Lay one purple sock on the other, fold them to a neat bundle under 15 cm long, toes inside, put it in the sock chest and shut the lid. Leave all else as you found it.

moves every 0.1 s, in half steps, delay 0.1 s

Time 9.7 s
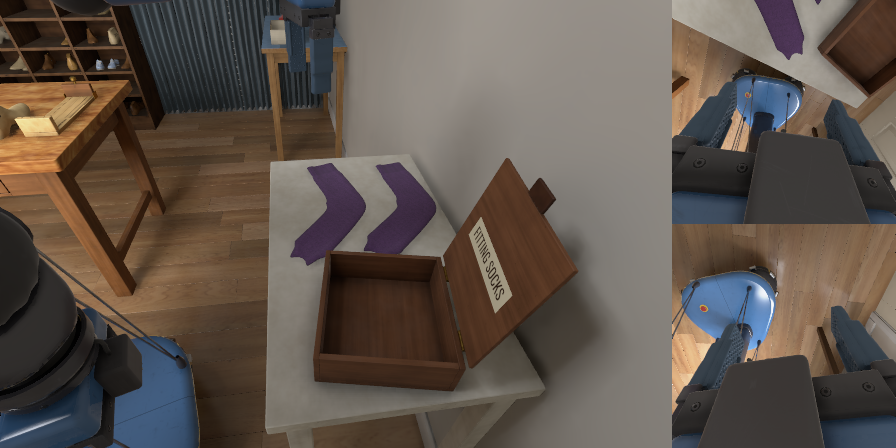C541 R453594282500600500540500408094e377558297 L493548392500600500540500408094e417515393

hold
B501501499
B504502497
L500500500 B508505493
B513507489
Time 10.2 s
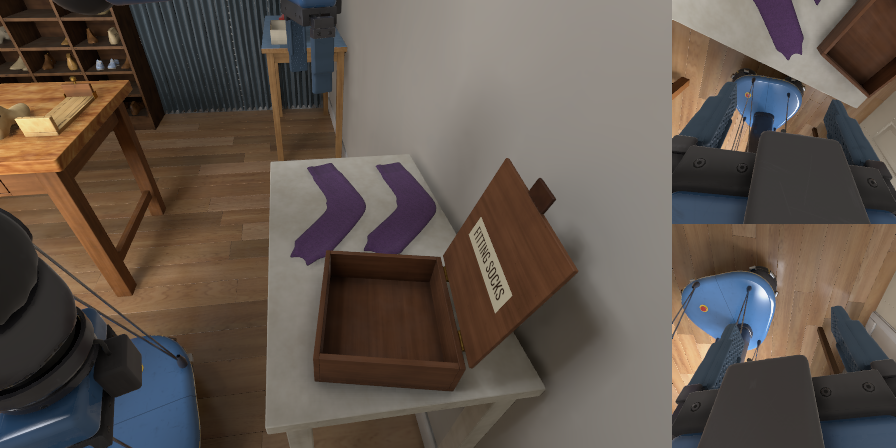C541 R453594282500600500540500408094e378558298 L494548391500600500540500408094e418515393

B517510486
B520511484
B523513481
B526515478
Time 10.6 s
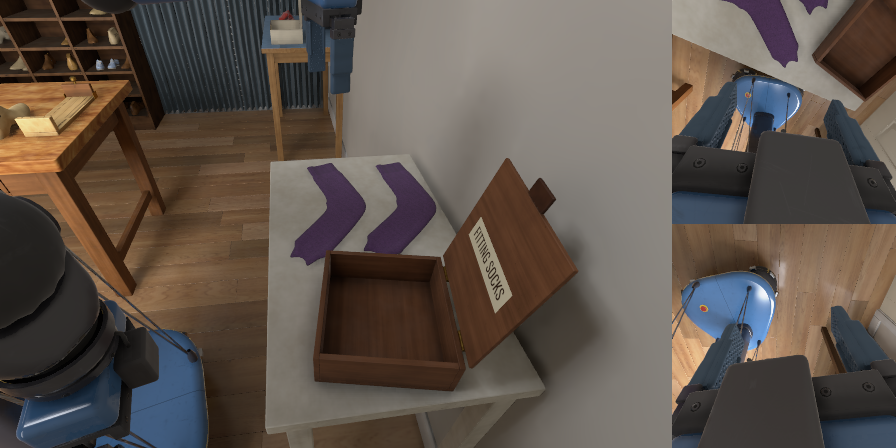C541 R456594285500600500535500406094e381558303 L502548392500600500535500406094e425515397

B529516475
B531517473
B533518472
B535520471
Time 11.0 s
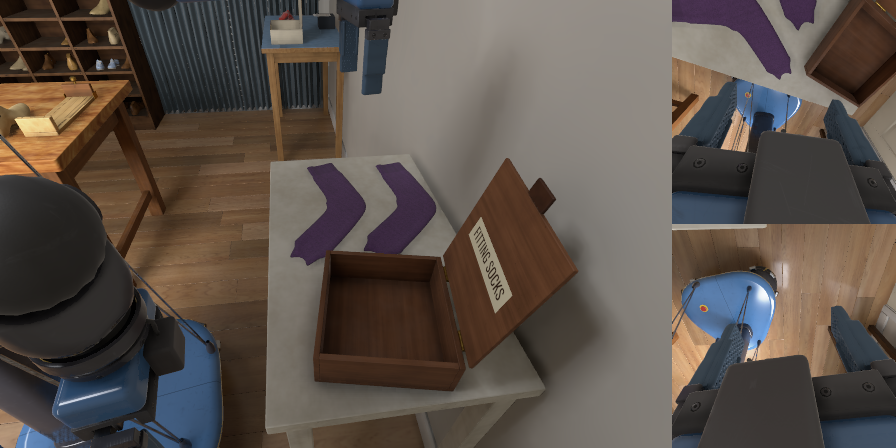C541 R461594288500600500528500404094e387558311 L515548391500600500528500404094e438515402

B537520470
B537520469
B536520469
B536520470
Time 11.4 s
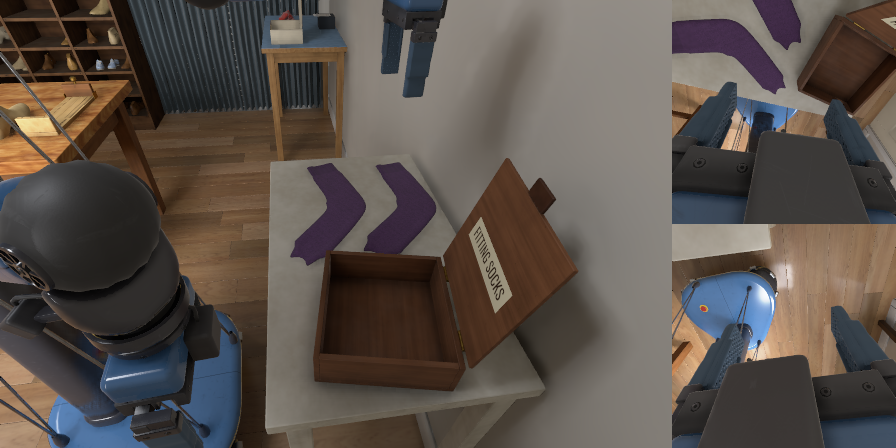C541 R467594292500600500519500402094e396558321 L531548389500600500519500402094e455515407

B535519471
B534519472
B532518473
B530517474
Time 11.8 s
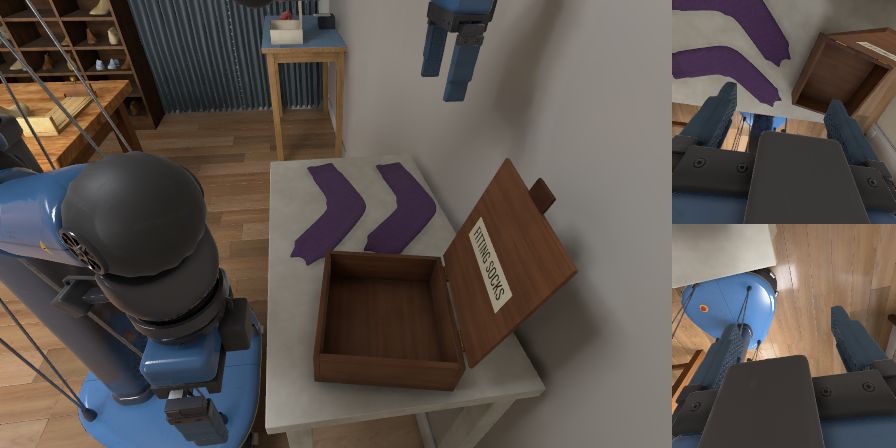C541 R474594295500600500510500400094e405558331 L546548386500600500510500400094e472515410

B527515477
B524513480
B521512482
B517510485
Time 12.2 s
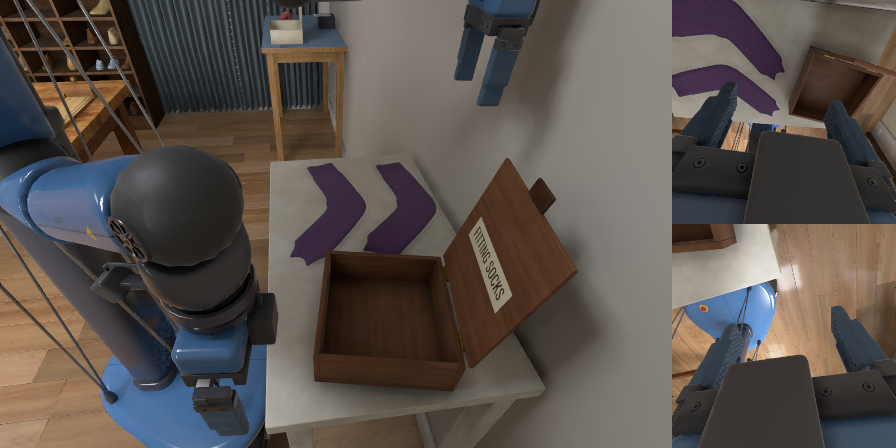C541 R479594296500600500503500400094e413558337 L557548382500600500503500400094e486515412

B513508488
B510505492
B506503495
hold
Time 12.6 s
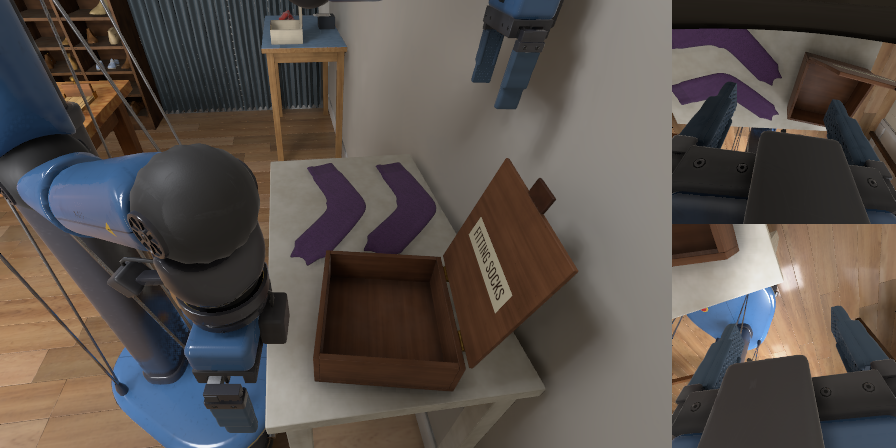C541 R481594297500600500500500400094e418558340 L562548380500600500500500400094e493515412

hold
hold
hold
hold
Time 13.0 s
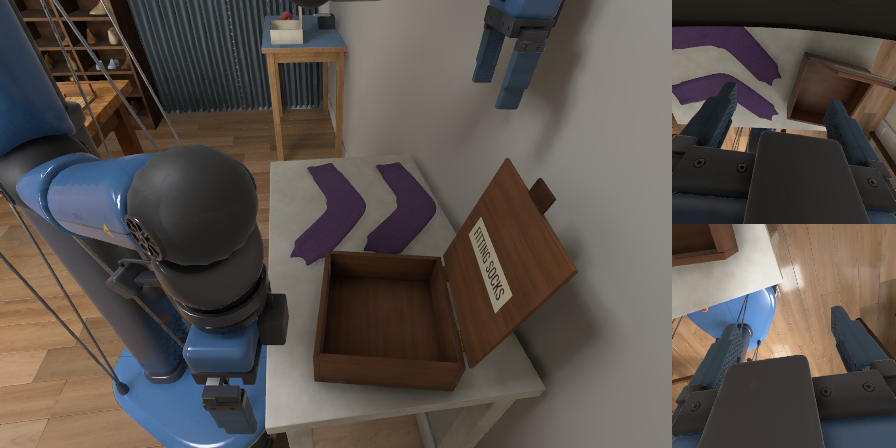C541 R481594296500600500500500400094e418558340 L562548380500600500500500400094e493515412

hold
R510502516500502500500 L500510512
R518504533500504500494 L494522525500498498494
R529508556500508500500 L490536545500496498500
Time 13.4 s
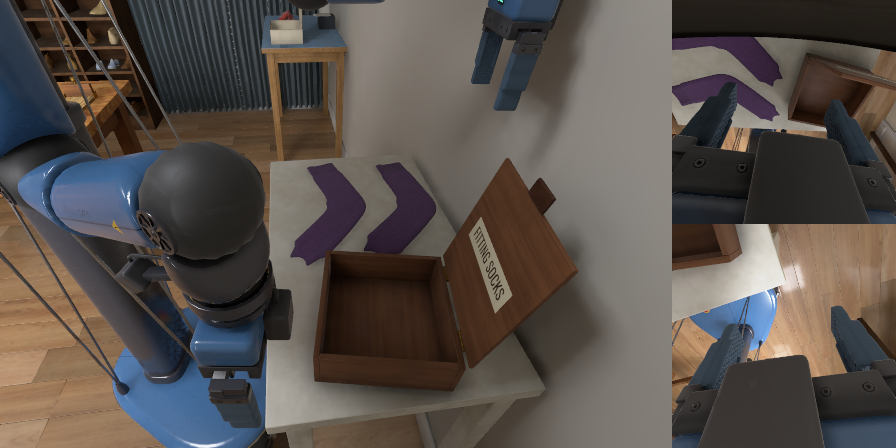C541 R482595299500600500499500400094e418558340 L562550382500600500500500400094e493516413

R540510576500510500490 L489548563500496498490
R547512585500510500500 L488556571500494498500
R551512588500512498496 L488558571499494496487
R551512588502512498500 L490558569499496496500
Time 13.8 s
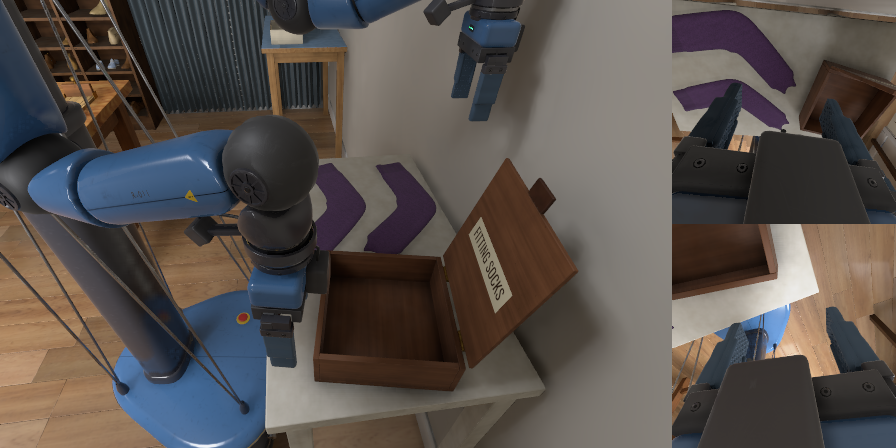C541 R491597315499600499491499400080e417558339 L559561395502600500504500400080e488526420

R549512587502512498495 L489558569500496498495
R549512585500512498500 L487556569502494498500
R549512587500512500496 L489556569501494496496
R551510588502512500500 L489558569501494496500
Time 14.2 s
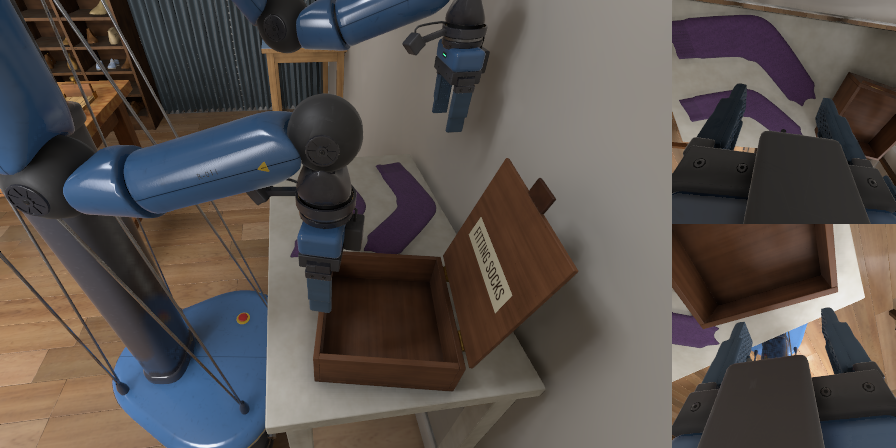C541 R502600334500600499482499402071e423558337 L557574410505600500508500400071e481536429

R551510588502510498496 L489558569500496498496
R551512588502510498500 L489556569500496498500
R549512587502512500495 L489556569501494496495
R549512587502512500500 L488558571501494496500
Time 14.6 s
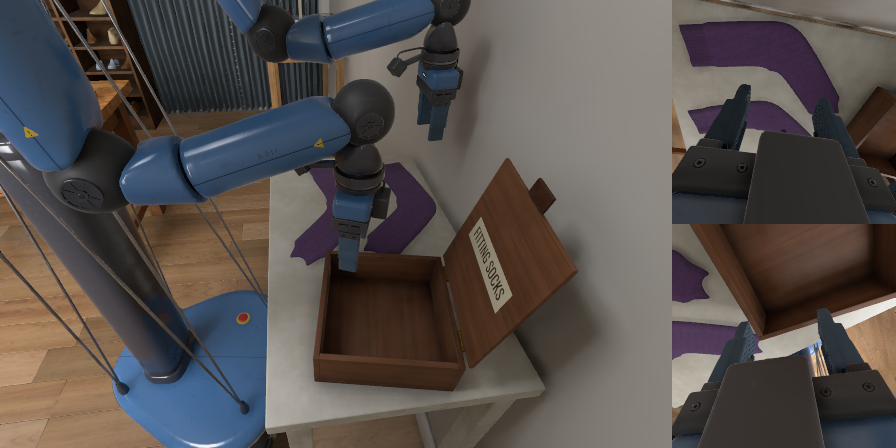C541 R513603354500600500474499403062e434557339 L555586426507600500511499401062e474542437

R549514585500512498496 L488560571500494498495
R547520583500514498500 L486562571500494498500
R546526579502516498495 L486566571500494498494
R543530572502516498500 L486568571500492500500
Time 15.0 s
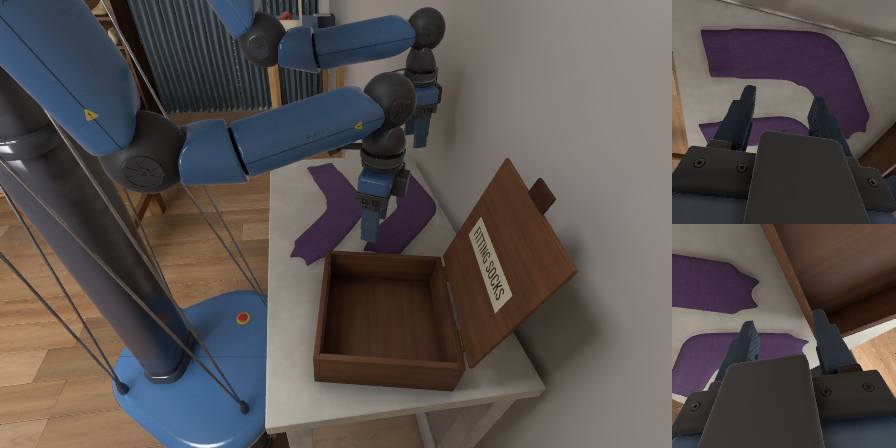C541 R523607372500600499464499407053e446554345 L552600442509600500516499401051e468546443

R536538563502516500494 L487570569500492502494
R529550550500520500500 L487572565499492504500
R521558537500522498495 L488574561499490506492
R515568524502522498500 L488576557501490508500
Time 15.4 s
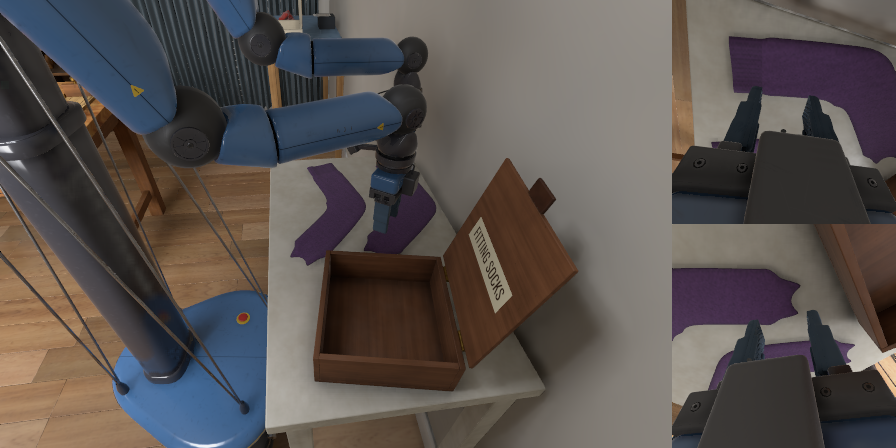C541 R530617385499600499451499413042e457550353 L549616457506600500522499403038e466547449

R510570516502522500500 L489572553501490508500
R507556511500518500500 L490556541499492506500
R505536507500512498500 L492536527499494504500
R502516502500506498500 L496518512
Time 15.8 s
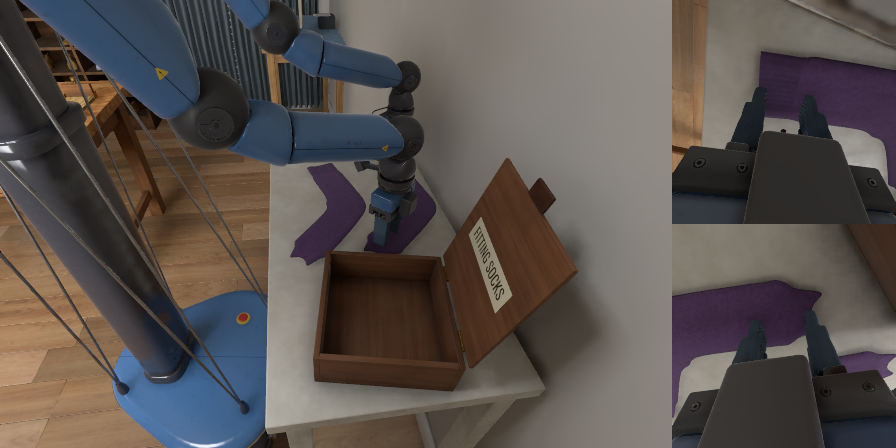C541 R532631389499600500439499421042e464546357 L547631467500600500529499404037e473543454

R498504500500502498497 L497504504500500500497
R498500498500500500497 L498498500
hold
R500498500500500500497
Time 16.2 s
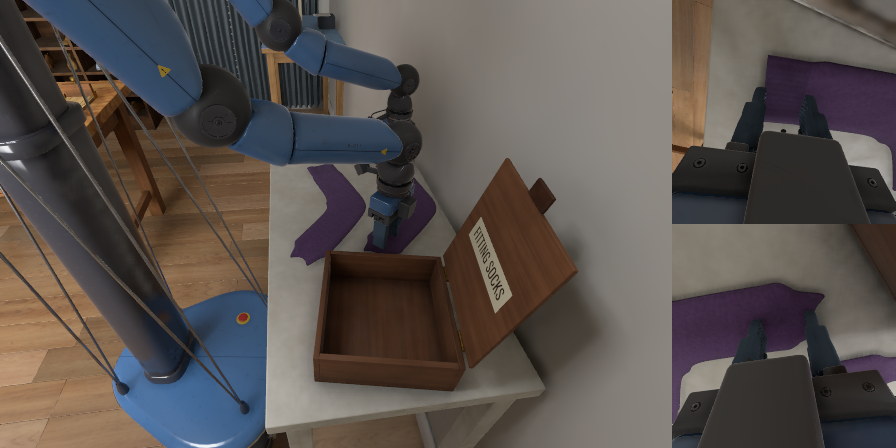C541 R532632389500600500437500422042e465545357 L546632468500600500529500404037e474542455

hold
hold
hold
hold
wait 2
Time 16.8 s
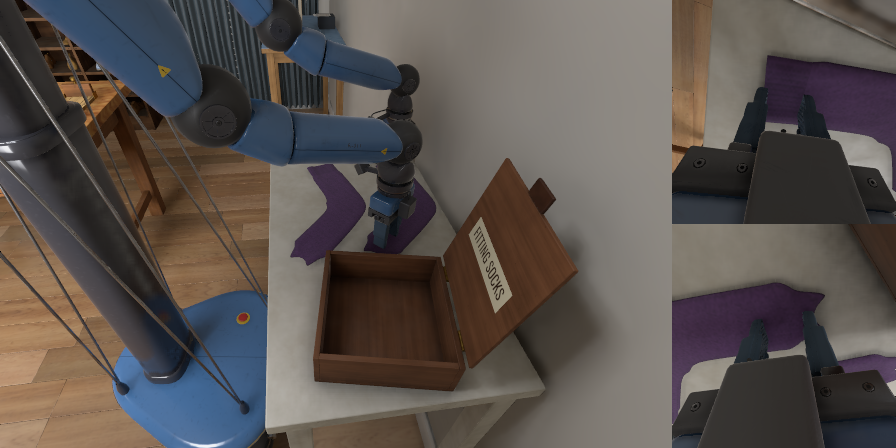C541 R532632389500600500437500422039e465545357 L547632468500600500529500404034e474542455

R500498498 L498500498
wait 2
R498500500 L500498500
hold
R500502502 L500500500
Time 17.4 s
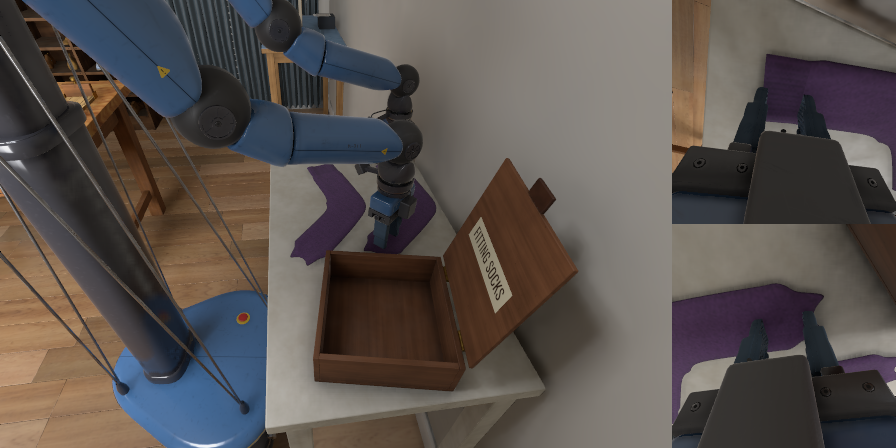C541 R532632389500600500437500422039e464545357 L546632468500600500529500404034e474542455

R499506504 L500506500
R497508506 L500508500
R497508506 L500508500
R497508506 L498508500
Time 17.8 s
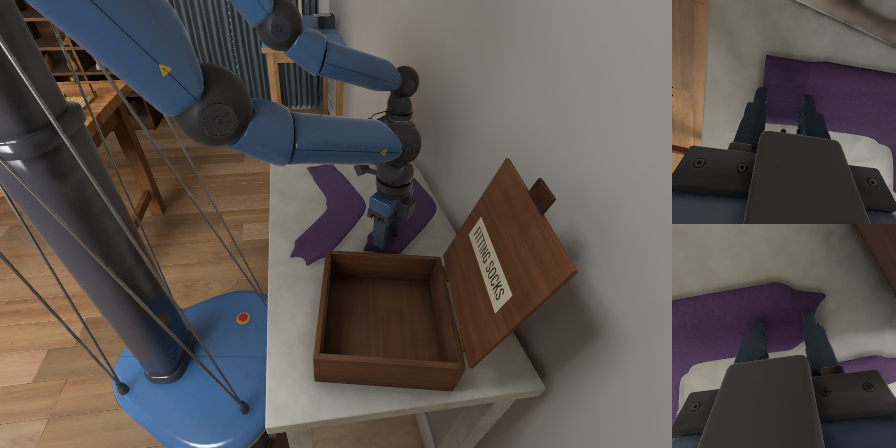C541 R532633389500600500438500422039e465545358 L546633468500600500529500404034e475541455

R498508502 L498510500
R500508500 L500510500
R500510500 L500508500
R500510500 L500508500
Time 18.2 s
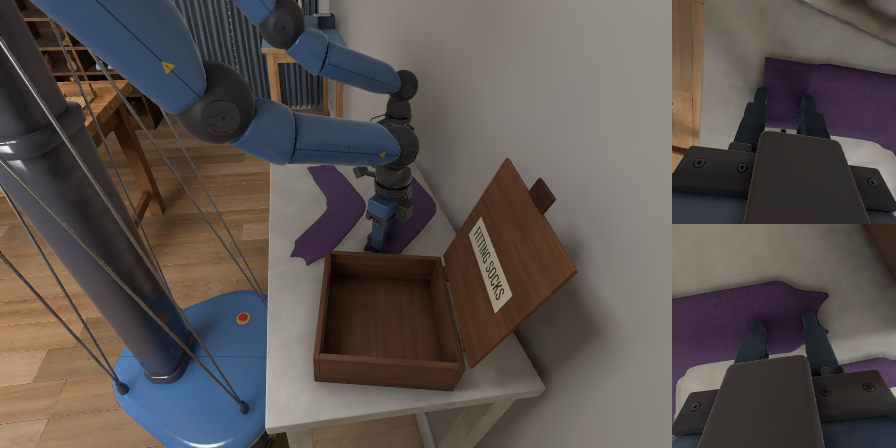C541 R532635390500600500437500422039e466544358 L546635468500600500529500404034e476540455

R500510500 L500510500
R500510500 L498512500
R500500500 L500500500
hold
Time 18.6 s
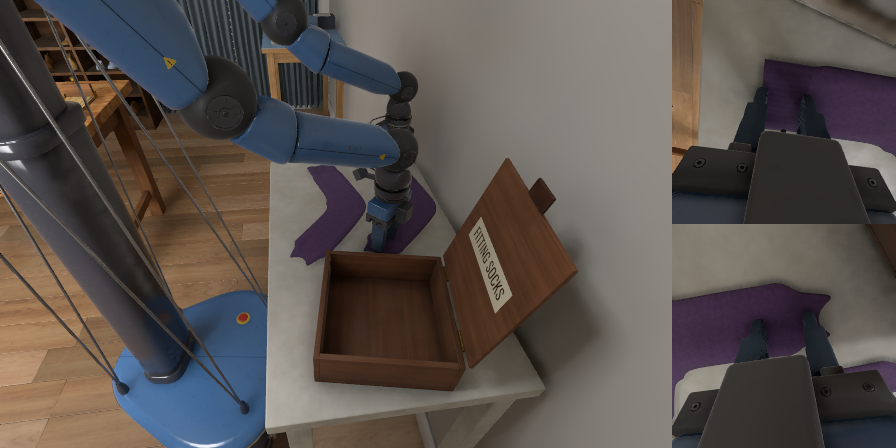C541 R532636390500600500437500422039e467543359 L546636468500600500529500404034e478539455

hold
L500500500
hold
hold
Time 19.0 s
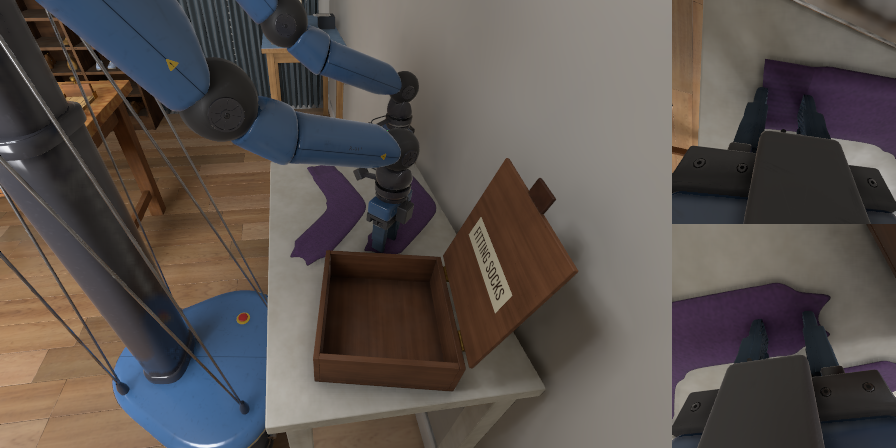C541 R532636390500600500437500422039e467544359 L547636468500600500529500404034e477540455

R498504500 L498504500
R500508500500502500490 L498508500500500500490
R502508502500500500490 L499508496500500500490
R503506505500500500490 L501508494500500500490
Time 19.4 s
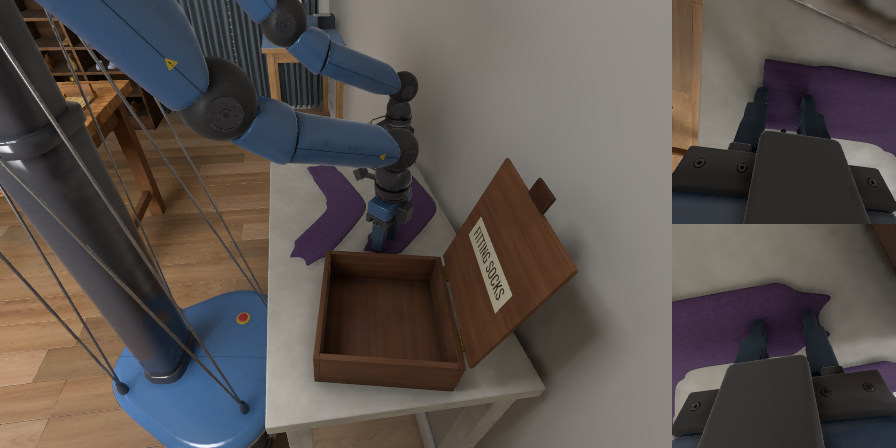C541 R532636390500600500437500422039e467543359 L546636468500600500529500404034e477539455

R505506509 L501508492
R507508509500500502490 L503508490
R509508509500500502490 L501508490500500502490
R507506507500500500490 L501508490500500502490
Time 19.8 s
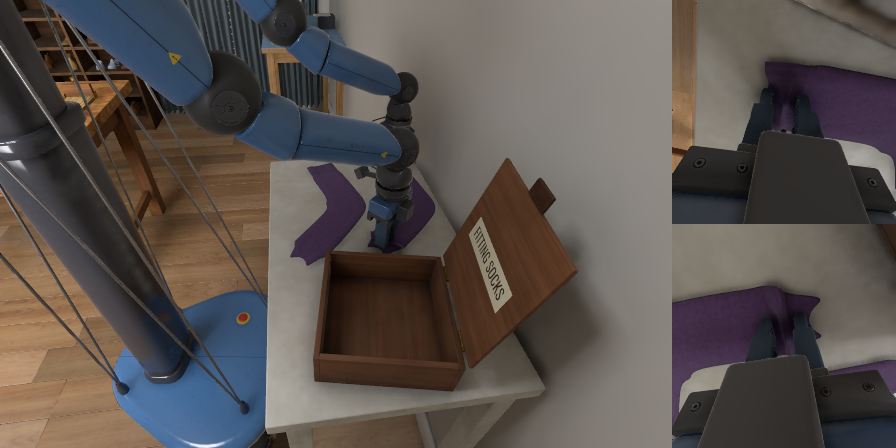C541 R533636392500600500437500422019e469542360 L547636466500600500529500404024e478539454

R507506509500500500491 L501508490500500500493
R505508507500500502495 L501508490498500500493
L501508492
L501508496
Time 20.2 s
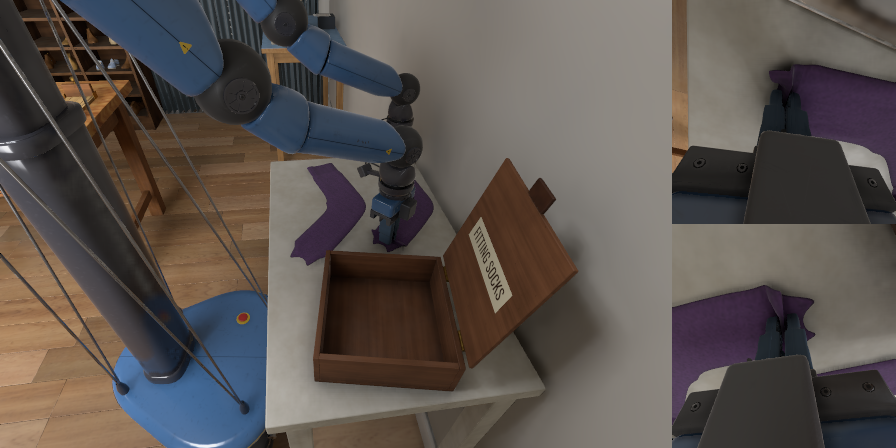C541 R534636393500600500437500422009e472539362 L547636465501600500529500404006e478539454

R500506500500500500495
hold
hold
hold
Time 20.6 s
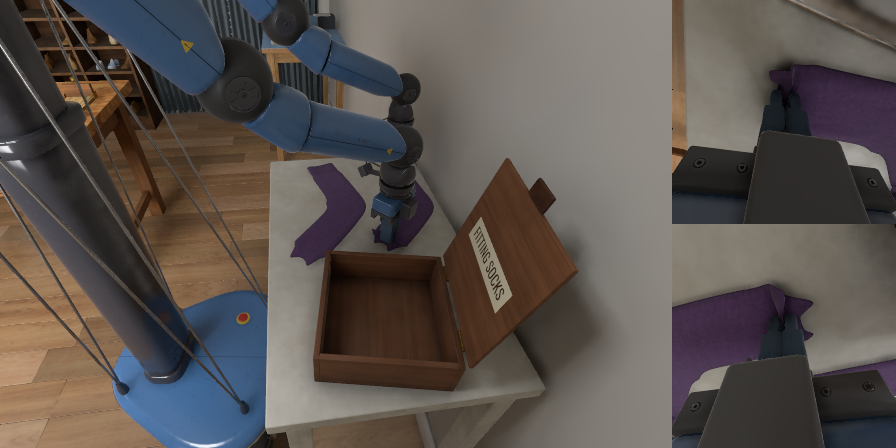C541 R535636393500600500437500422004e472539362 L547636464500600500529500404006e478539454

R498508500500500500490
hold
hold
R496496499 L494498497
R490484499 L488484498
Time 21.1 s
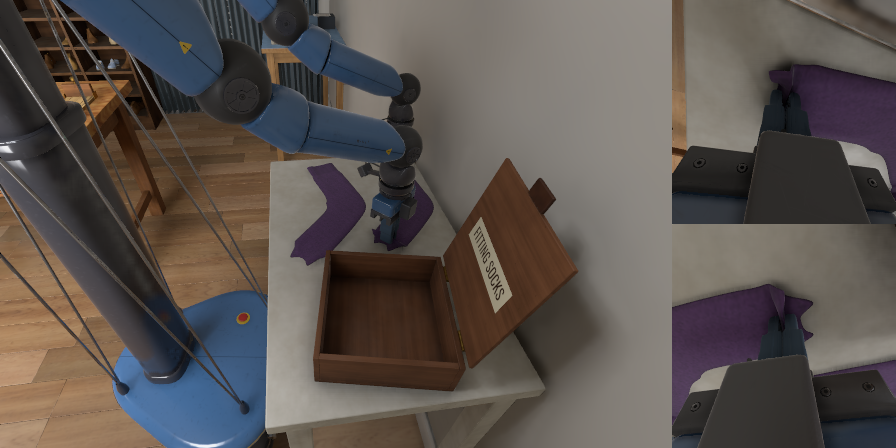C541 R535636393501600500437501423004e472539362 L547636464500600500529500404006e479539454

R484464498 L482464498500500500495
R474446496500498500500 L470446498
R460444497 L452444495500498500500
R448452495500496502500 L436452495500496500500
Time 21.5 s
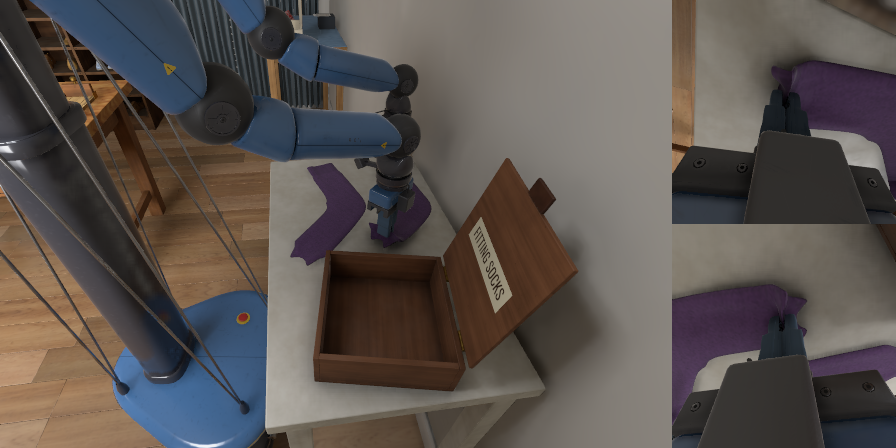C541 R531629393500600500437500422004e463546358 L544629464500600500529500404006e468546452

R436470493500494502500 L420472495500494500500
R428488492500492502500 L410490494500492502500
R424496492498490502500 L404498493500492502500
R424498492498490500500 L404498493500492500500
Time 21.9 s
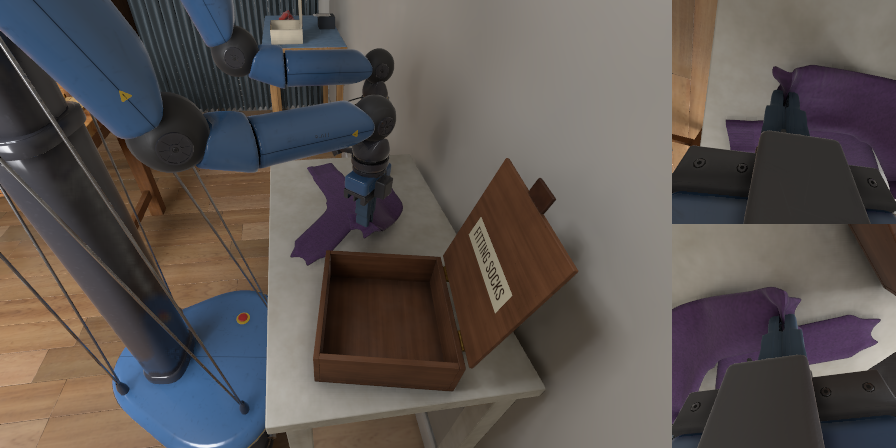C541 R518622392500600500440500420004e449553352 L527622463500600500534500406004e449554450

R422502491500492500500 L406500493500492500500
R426508492500492502500 L410506494502492502500
R440522496500494502500 L428522496502494502500
R454536500 L448538499
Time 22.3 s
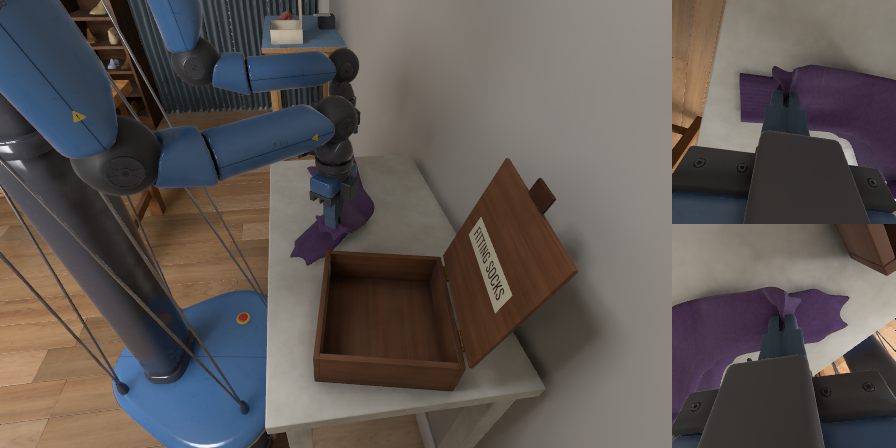C541 R501623390500600499446499416004e435557346 L506623461500600500539500408004e428558446

R466544501500498500500 L466544501
R476544501 L473544502
R484534502 L481536503
R488522500 L488524502
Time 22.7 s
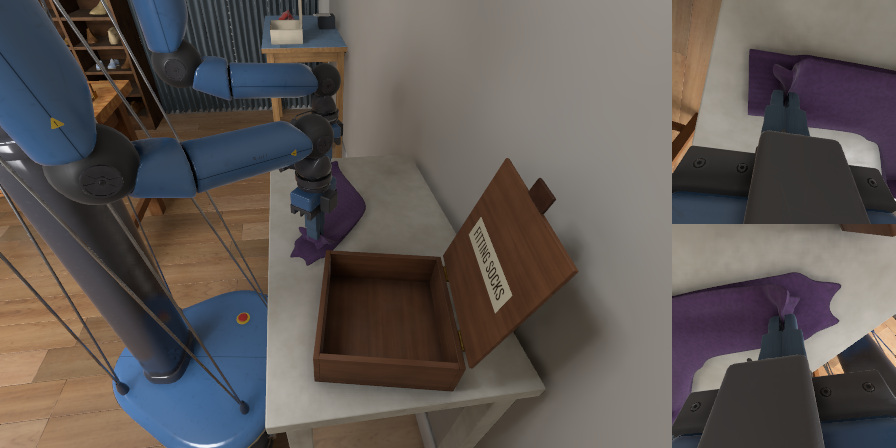C541 R493631390500600499447499415004e430557343 L497631461499600500540500408004e421558445

R494510501 L494510499
R496504499
hold
hold
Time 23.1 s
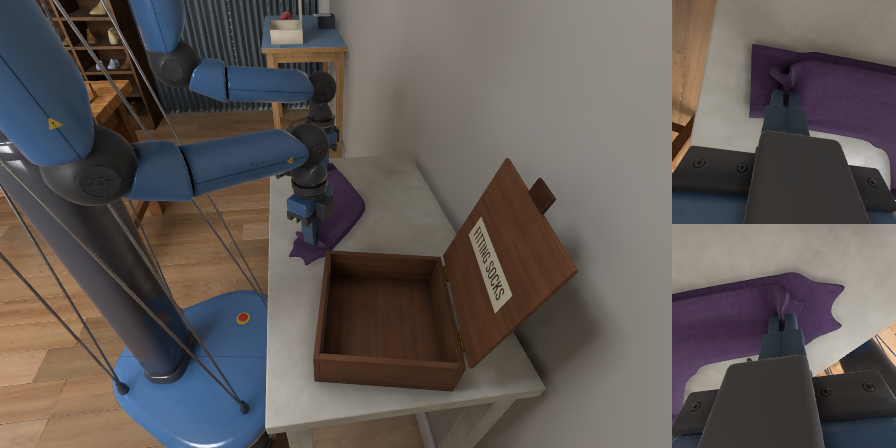C541 R491634390500600499447499415004e430557343 L496635461500600500540500408004e420558444

hold
hold
R502500500 L500500502
hold
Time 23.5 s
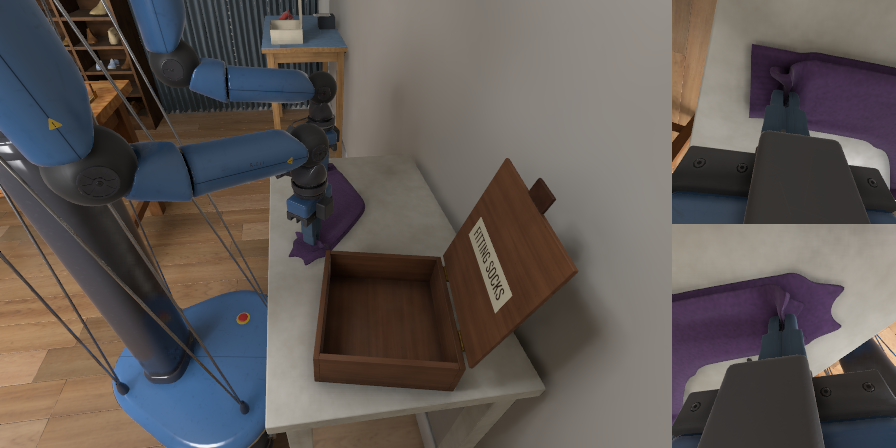C541 R491634390500600499447499415004e430557343 L496635461500600500540500408004e420558445

hold
R500500502
hold
R500500500
hold
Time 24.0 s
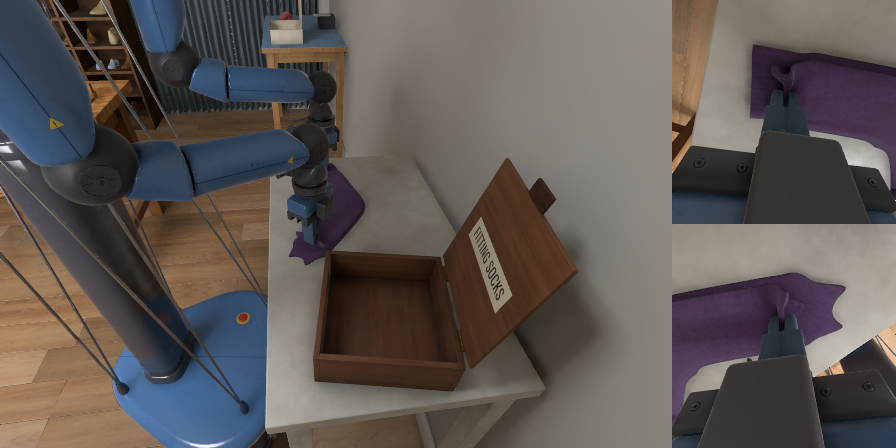C541 R492635390500600499447499415004e430557343 L496635462500600500540500408004e420558445

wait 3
R501500496502500500511 L501500504496500497510
R499500494504500499526 L501500508494500497520
R497500492505500497500 L501500508494500497500
R497500492505500497540 L501500508494500497531
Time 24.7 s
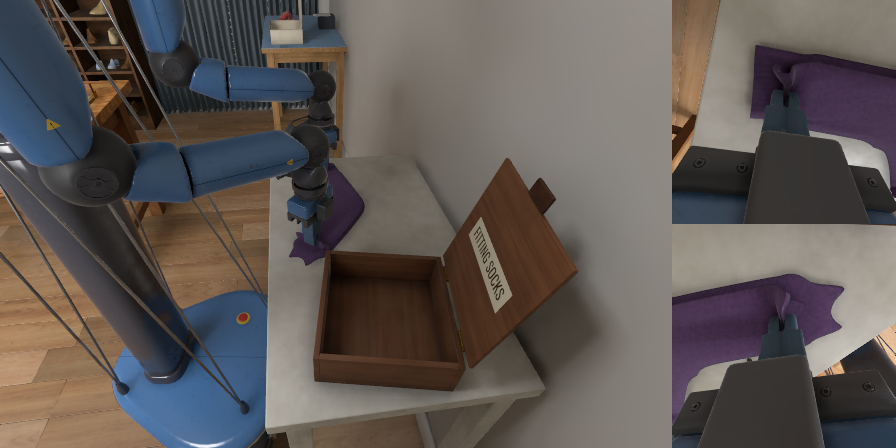C541 R492634389500600501447501415004e429558342 L496635463501600498540498408004e420558444

R499498492506502497540 L501500508494500497500
R499500492505502497530 L501500508494500497500
R501504496 L501502506
R502508500 L500508502
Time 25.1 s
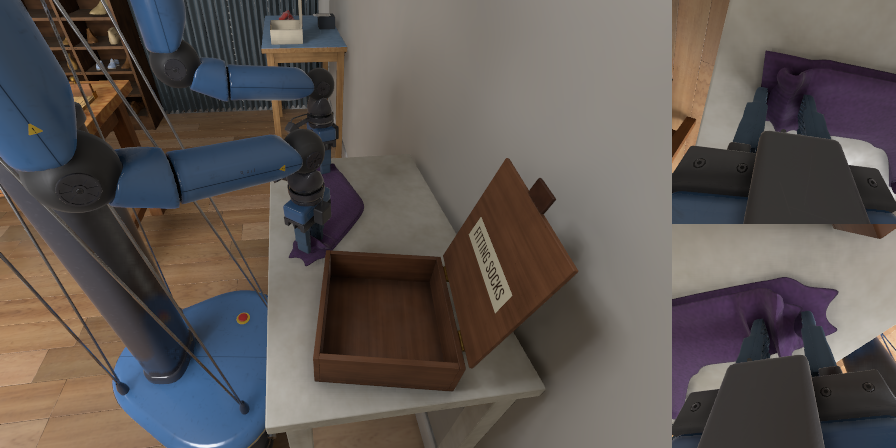C541 R491635388502600505446505416043e426558340 L496635464503600493540493409035e420558444

R500510500 L500510500
R500510500500500500490 L500510500500500500494
R502508502502500500490 L500510498500500500496
R503508505502500498490 L501510496498500500492
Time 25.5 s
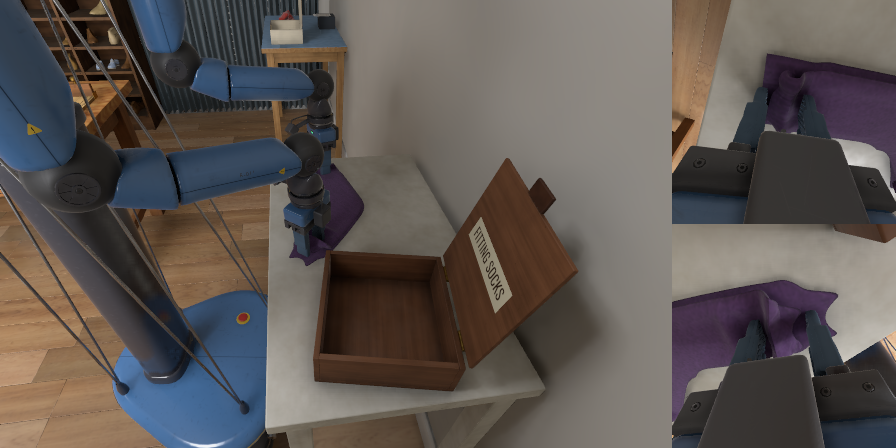C541 R491636388503600505446506416045e426558340 L496636465503600493540492409035e421558444

R505508507502500498494 L503510494
R505508509502500498490 L503508494496500499490
R507508509504500499500 L503508494496500499490
R507508509504500499490 L501510494496500499490
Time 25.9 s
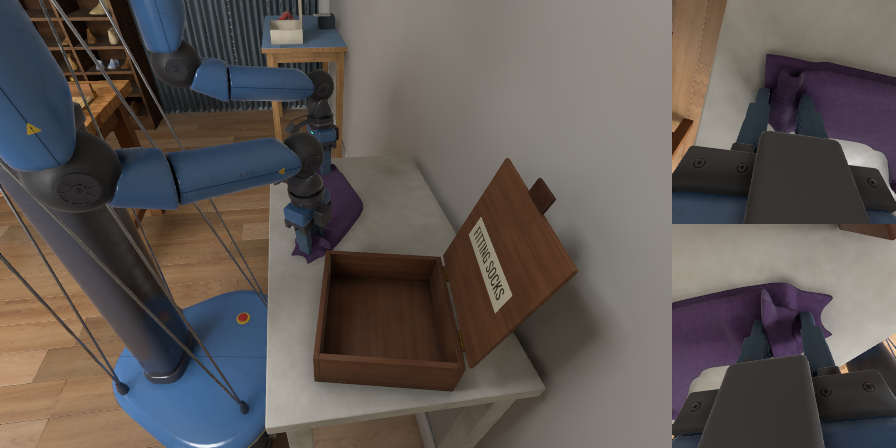C541 R492636388504600506446507416035e427558340 L497636464504600492540491409031e421558445

R505506507504500499491 L501508492496500499497
R505506507505500497490 L501508492494500499490
R505508509505500497490 L501508492496500499490
R505508509505500497500 L501508494498500500495
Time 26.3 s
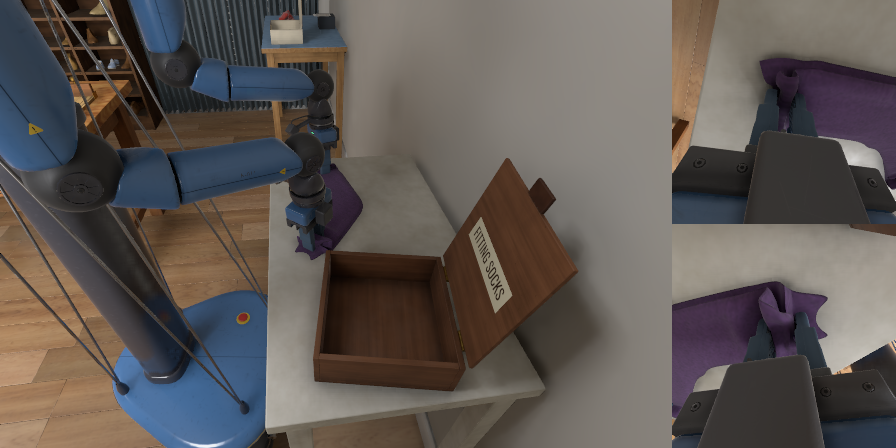C541 R493636390505600508446510416025e427558340 L497636463505599490540489409010e421558445

R505506507504500499492 L501508494498500500495
R505506507502500500492 L501508492498500500495
hold
hold
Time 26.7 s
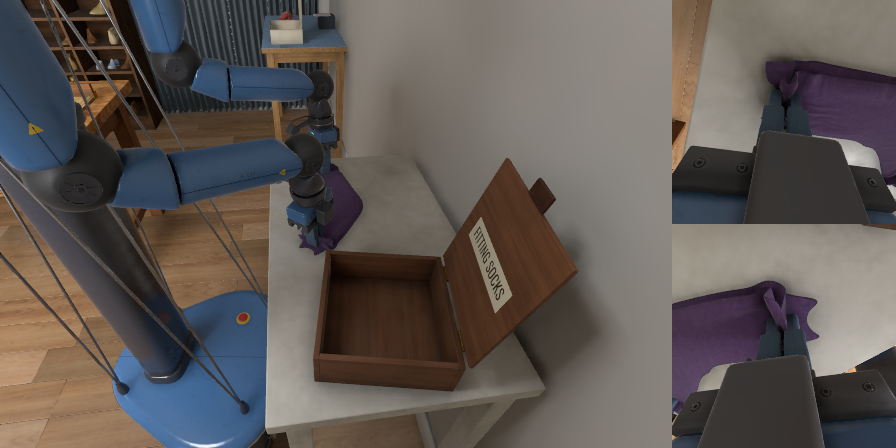C541 R494636391506599510447512416007e427558341 L498636462506599489540487409007e421558444

R502506502
hold
L498508498500500502500
hold
R502504502
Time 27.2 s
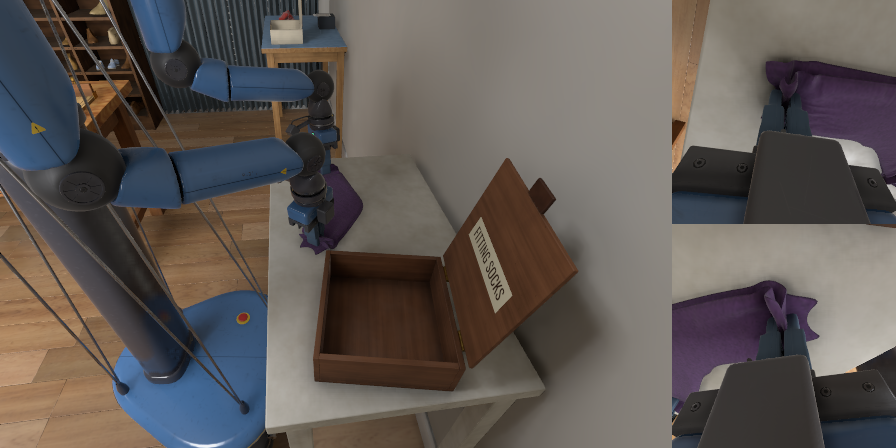C541 R494636392506599510447512416007e427558341 L498636462505599489540488409007e421558445

R503492506
R508478513502500498500
R515460522502498498500
R520448531502494500500
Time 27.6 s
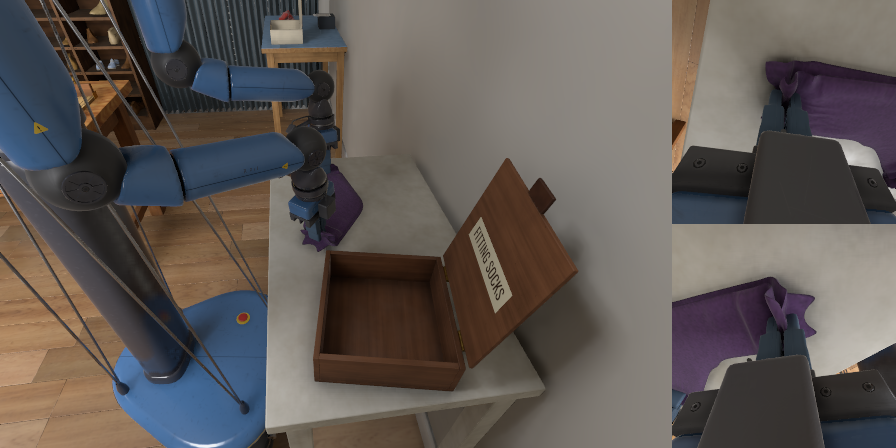C541 R495633393507599511447513416007e427558341 L498636462505599489540488409007e421558445

R529448542504484503500
R533454551504474503500
R535464553504468503500
R531474555505466505500
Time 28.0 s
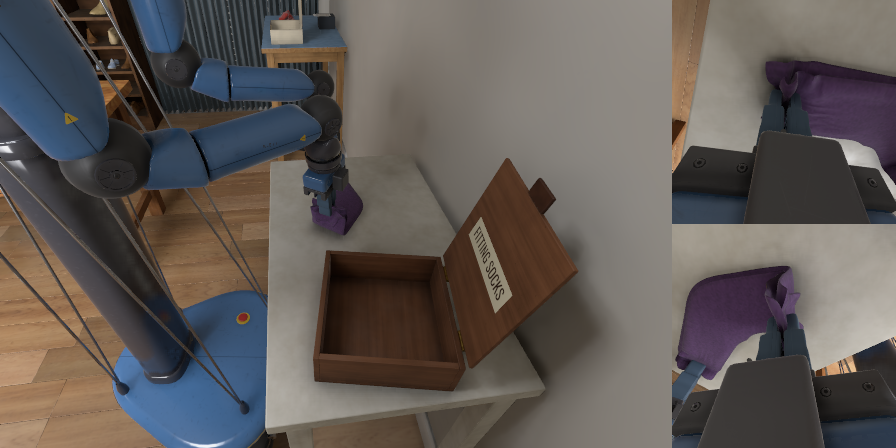C541 R501622403504599514459515410007e434557346 L498636462505599489540488409007e421558445

R524484558506466503500
R520492559504466501500
R512502562504466499500
R505510563505466497500
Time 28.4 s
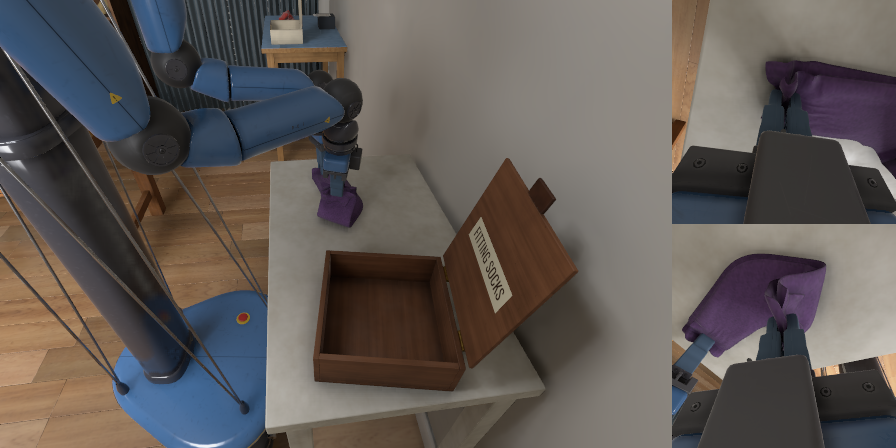C541 R506619416498598518484518403007e444554355 L498636462505599489540488409007e421558445

R501518565505466495500
R500526563505470495500
R499536552503480496500
R499542540501490496500
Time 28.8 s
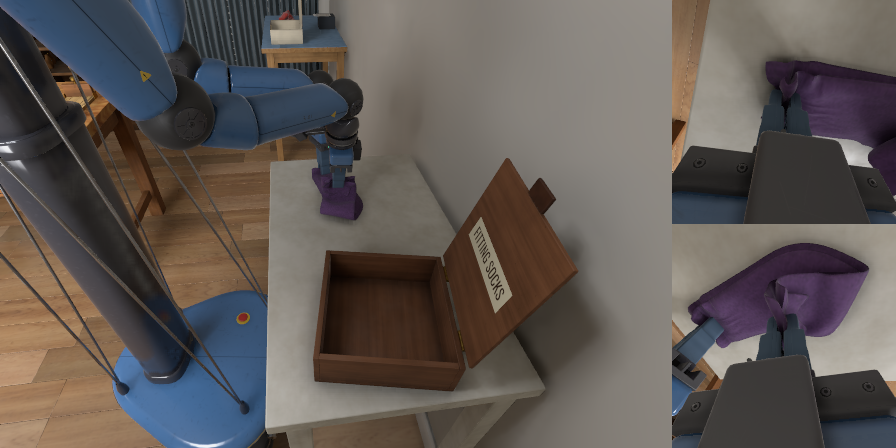C541 R506624430497598520508521402007e451550363 L498636462505599489540488409007e421558445

R498538526500496498500
R500530516502498500505
R501514508
R502502502500500500517
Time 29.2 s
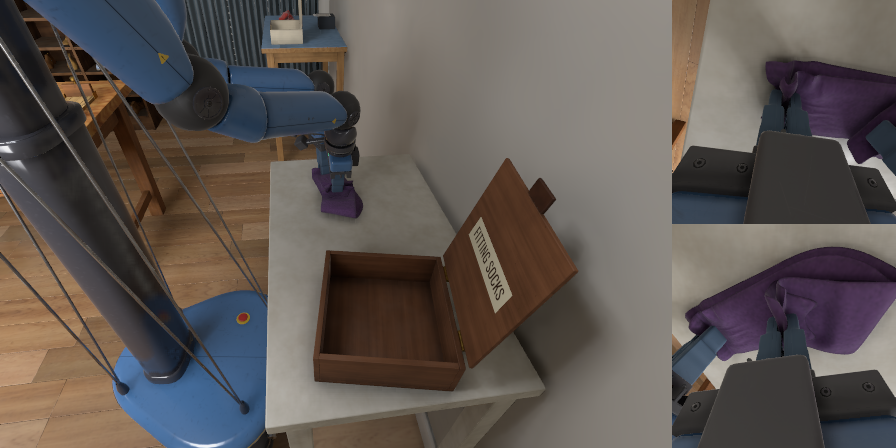C541 R506631435497598521511521403007e455546370 L498636462505599489540488409007e421558445

hold
R500498500
R500498500
hold
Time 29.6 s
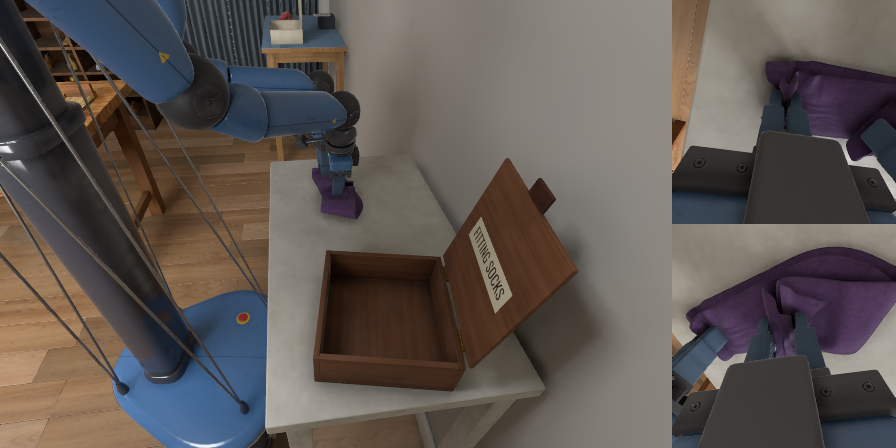C541 R506631435497598521511521403024e455545370 L498636462505599489540488409007e421558445

hold
R500482498
R501464494 L499506496
R503446480 L501498492502500502500
R503436460 L504484486506500503500
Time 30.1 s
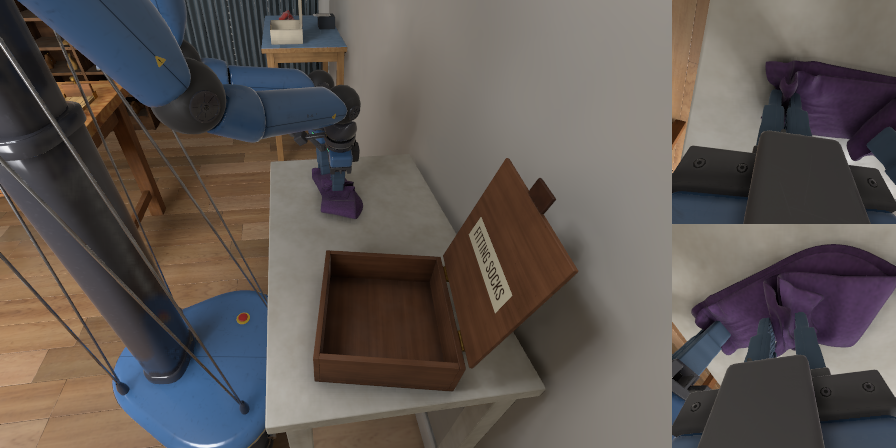C541 R506627435497598521511521403024e453547368 L498636462505599489540488409007e421558445

R505444434 L509462477512502504500
R506458412 L513446465515504506500
R507474402 L519444452511510506500
R509488402 L524450441508516503500
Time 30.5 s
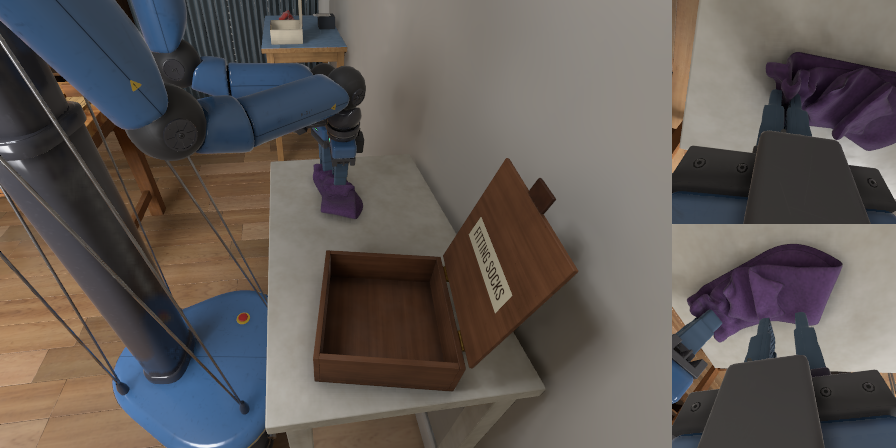C541 R507615421497598521511521403024e447552358 L500628457502600497539496408007e421558445

R511496405 L525462433504522501500
R511500407 L524476427500528500500
R508502412 L517496422498528502500
R505502420 L509512418498526502500
